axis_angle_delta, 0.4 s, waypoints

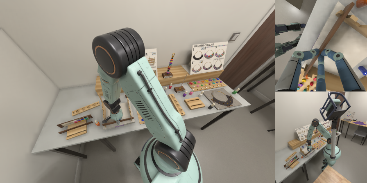R 353 59 867, 1 1 -100, 87 -48 0, 0, tips 0 -13 145, 5 3 146, -4 3 146. Base. Head -43 49. Camera 27 157 1557, 48 -45 -75, -68 -73 0

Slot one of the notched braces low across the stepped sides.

position: 0.0 0.2 -0.2; rotation: -0.06 1.00 -0.03 0.1; gripper: 3.6; thumb: 0.0 2.6 -1.6; index: -3.3 -1.9 -3.3; middle: 3.3 -2.0 -3.4
base: 0.0 0.0 0.0
head: 0.1 0.0
